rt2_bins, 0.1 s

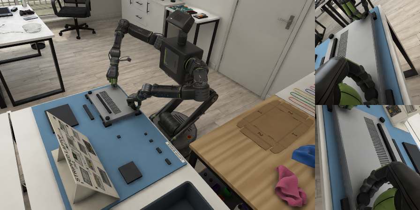R 472 -147 55, 0 -1 -100, 63 77 0, 18, tips 15 30 124, 24 63 125, 6 63 125, -10 42 57, -22 41 51. L 469 149 55, 0 0 -100, -30 95 0, 18, tips 17 -30 124, 24 -63 125, 7 -64 125, -10 -41 57, -22 -41 51. Base. Camera 983 1069 954, -46 -62 -64, -83 55 7

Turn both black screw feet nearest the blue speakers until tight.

0 128 128 128 128 129 105 246 128 128 128 128 128 128 128 128 128 128 129 127 128 128 128 128 128 128 128 128 105 245 128 128 128 128 128 128 128 128 128 128 128 128 128 128 128 128 128 128
